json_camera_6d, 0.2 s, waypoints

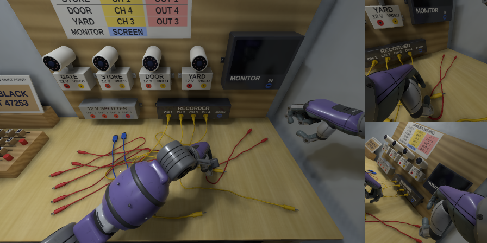R 309 19 431, -18 43 89, -40 -85 34, 13, tips 17 27 107, 17 66 108, 6 44 74, -10 40 66. L 98 152 532, 45 70 56, -13 67 -73, 12, tips 17 -28 107, 17 -67 108, 7 -43 74, -10 -40 66. Base. Head 0 43. Camera 515, 0 -74 -68
{"right": {"position": [0.309, 0.019, 0.431], "rotation": [-0.900, 0.295, -0.321, -0.399, -0.853, 0.335], "gripper": 0.013, "thumb": [0.017, 0.027, 0.107], "index": [0.017, 0.066, 0.108], "middle": [0.006, 0.044, 0.074], "ring": [-0.010, 0.040, 0.066]}, "left": {"position": [0.098, 0.152, 0.532], "rotation": [0.885, -0.251, -0.392, -0.134, 0.669, -0.731], "gripper": 0.012, "thumb": [0.017, -0.028, 0.107], "index": [0.017, -0.067, 0.108], "middle": [0.007, -0.043, 0.074], "ring": [-0.010, -0.040, 0.066]}, "base": [0.000, 0.000, 0.000], "head": [-0.001, 0.742]}

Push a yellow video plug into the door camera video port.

{"right": {"position": [0.310, 0.019, 0.432], "rotation": [-0.902, 0.292, -0.318, -0.395, -0.855, 0.337], "gripper": 0.012, "thumb": [0.017, 0.027, 0.107], "index": [0.018, 0.067, 0.108], "middle": [0.006, 0.044, 0.074], "ring": [-0.010, 0.040, 0.065]}, "left": {"position": [0.118, 0.178, 0.556], "rotation": [0.886, -0.246, -0.393, -0.135, 0.675, -0.725], "gripper": 0.013, "thumb": [0.017, -0.028, 0.107], "index": [0.017, -0.067, 0.108], "middle": [0.007, -0.043, 0.074], "ring": [-0.010, -0.041, 0.066]}, "base": [0.000, 0.000, 0.000], "head": [-0.001, 0.742]}
